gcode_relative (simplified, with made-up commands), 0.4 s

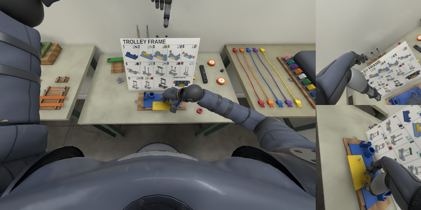R 416 -61 44, -1 0 -100, 69 72 -1, 17, tips 14 31 124, 24 64 125, 6 62 124, -10 41 57, -21 41 52. L 556 -27 424, 0 0 -100, -100 0 0, 96, tips 15 12 123, 21 -106 124, 4 -106 125, -13 -107 122, -28 -104 102. Base. Head 0 63. Camera 113 -1 612, 45 0 -89, 0 -100 0

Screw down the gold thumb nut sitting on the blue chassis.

T1 G91 G1 X-0.6 Y-0.1 Z-0.2 A0.6 B0.2 C-17.6 S22.1
T1 M100 (thumb) -4.7 -21.9 6.2
T1 M100 (index) 1.7 13.7 3.0
T1 M100 (middle) 0.6 11.3 3.0
T1 M100 (ring) 0.0 -1.1 1.6
